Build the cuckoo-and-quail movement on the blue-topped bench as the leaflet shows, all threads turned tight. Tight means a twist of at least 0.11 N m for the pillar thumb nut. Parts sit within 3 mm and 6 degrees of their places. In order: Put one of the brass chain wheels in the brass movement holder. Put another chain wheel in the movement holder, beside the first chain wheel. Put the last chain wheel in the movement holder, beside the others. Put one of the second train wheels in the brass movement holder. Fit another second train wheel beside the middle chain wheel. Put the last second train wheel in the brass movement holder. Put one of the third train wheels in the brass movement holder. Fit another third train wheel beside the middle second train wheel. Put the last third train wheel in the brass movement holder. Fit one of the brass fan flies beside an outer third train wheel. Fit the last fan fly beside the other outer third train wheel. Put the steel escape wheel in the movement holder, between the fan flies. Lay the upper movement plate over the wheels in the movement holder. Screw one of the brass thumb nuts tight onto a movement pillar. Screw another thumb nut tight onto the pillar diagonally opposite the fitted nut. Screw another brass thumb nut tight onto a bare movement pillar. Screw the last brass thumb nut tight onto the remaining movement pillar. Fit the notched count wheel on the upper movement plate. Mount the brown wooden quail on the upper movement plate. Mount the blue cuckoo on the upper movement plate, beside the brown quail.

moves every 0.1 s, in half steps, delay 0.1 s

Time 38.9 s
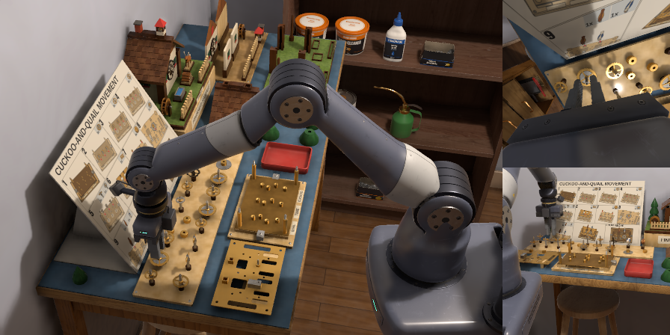C541 R454779497500600500519500598018e524672494

R504508501
hold
hold
hold
R502498501500500500483
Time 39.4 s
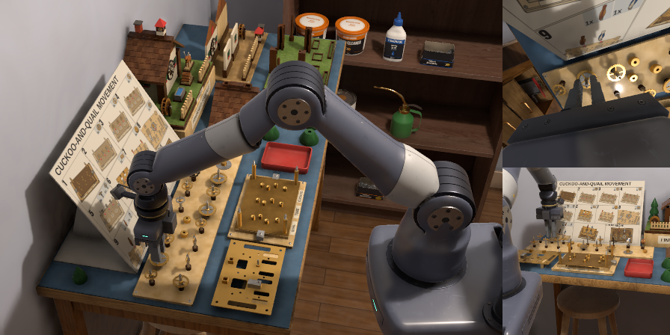C541 R454780497500600500519500598018e523674494

hold
hold
hold
hold
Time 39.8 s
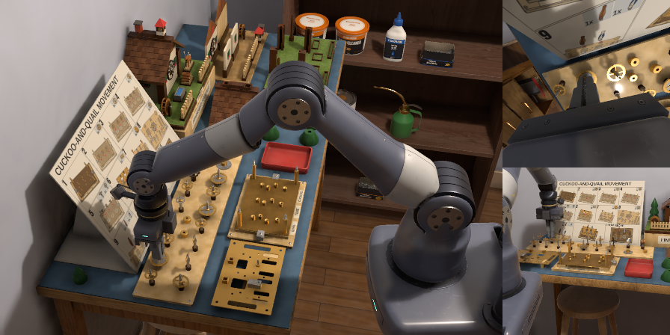C541 R454780497500600500519500598005e523674494

hold
R502492501
R502480501
R502460501
R502438501
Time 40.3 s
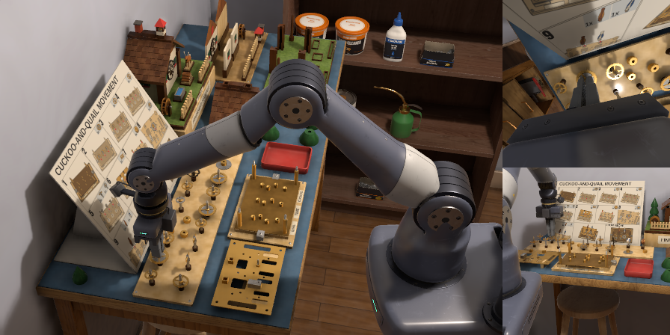C541 R454778497500600500519500598005e524673494

R505424504
R513432506
R529450513
R551472524
